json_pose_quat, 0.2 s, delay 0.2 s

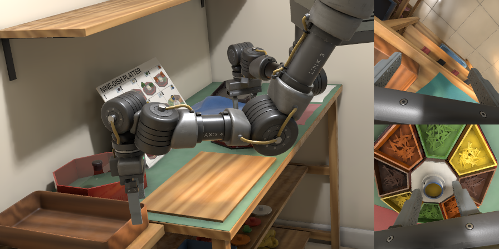R 230 -568 84, 0 -1 -100, 98 18 0, 50. L 545 217 156, 0 0 -100, 0 100 0, 110. Base. Camera 412 1339 695, 1 -95 -31, -99 2 -10
{"right": {"position": [0.230, -0.568, 0.084], "rotation": [0.004, 0.640, 0.768, -0.002], "gripper": 0.050}, "left": {"position": [0.545, 0.217, 0.156], "rotation": [0.000, 0.000, -1.000, 0.000], "gripper": 0.110}, "base": [0.000, 0.000, 0.000]}

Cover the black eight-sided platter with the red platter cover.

{"right": {"position": [0.282, -0.516, 0.096], "rotation": [0.032, 0.574, 0.818, -0.019]}, "left": {"position": [0.545, 0.218, 0.156]}}
